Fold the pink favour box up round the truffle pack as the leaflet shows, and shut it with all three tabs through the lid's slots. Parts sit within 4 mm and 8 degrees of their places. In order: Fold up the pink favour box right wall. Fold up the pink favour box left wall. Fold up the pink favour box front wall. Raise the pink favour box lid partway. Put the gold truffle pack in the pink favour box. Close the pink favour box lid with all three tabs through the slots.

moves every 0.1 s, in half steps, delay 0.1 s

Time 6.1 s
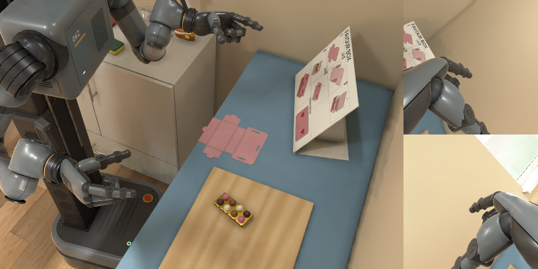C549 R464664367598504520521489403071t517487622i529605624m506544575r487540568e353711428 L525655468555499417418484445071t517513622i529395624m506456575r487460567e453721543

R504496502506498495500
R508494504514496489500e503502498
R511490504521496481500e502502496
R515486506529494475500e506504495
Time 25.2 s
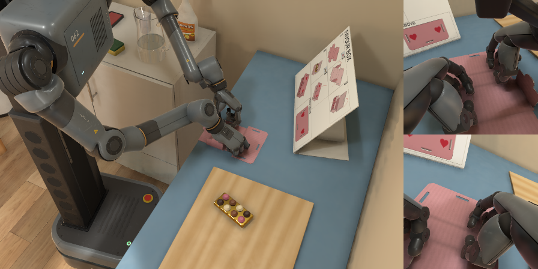C549 R532782480512597523582504444004t519532608i525560609m506544575r487540566e435716431 L523781503481588457405495530001t517466606i525440610m506456573r487460565e457694589

R496508498
hold
Rt497498501
hold
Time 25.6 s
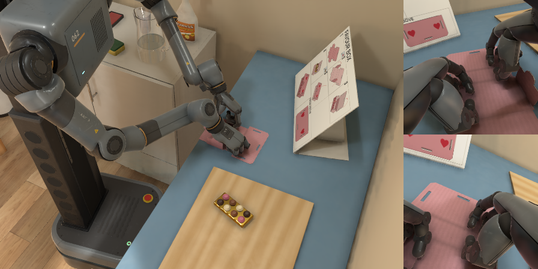C549 R532782480512597523582504443004t518532608i525560609m506544575r487540566e435716431 L523782503482588457405495530001t518466606i525439610m506456574r487460565e456695589

hold
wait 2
L503504508
R498508494 L504492509503498500500
L505478514506498498500
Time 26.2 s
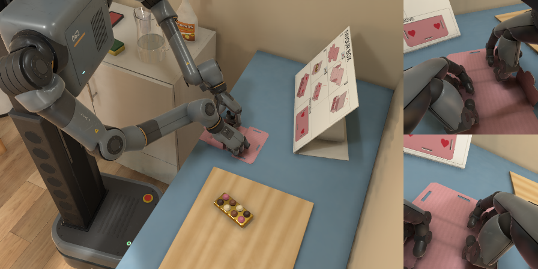C549 R532782480512597523582503444004t517532608i525560609m506544575r487540566e435716431 L523781503482588457405495529002t518466606i525439610m506456574r487460565e456694589

L509470521514500495500
L512468529518500491500
Rt497499501 L517472535524498489500i500501499m500500501r500500501
L515478536527498489500
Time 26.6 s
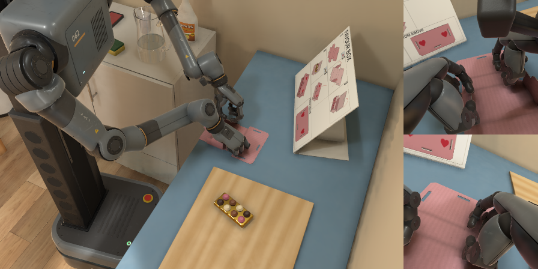C549 R532782480512597523582504444004t517532608i525560609m506544575r487540566e435716431 L526774509488594468404497528004t518468608i525439609m506456574r487460565e456690593

Rt498499501 L511488524517500492500m500500501r500500501
hold
Rt499499501 L501500502502500499500
hold
